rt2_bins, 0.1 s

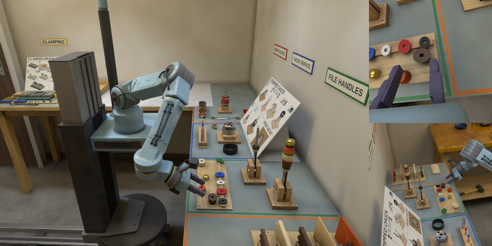R 423 -505 66, 83 0 -55, 0 -100 0, 47. Base. Camera 419 -1148 592, -6 91 -41, 100 6 -2

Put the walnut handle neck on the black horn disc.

0 131 128 125 128 128 128 90 128 128 128
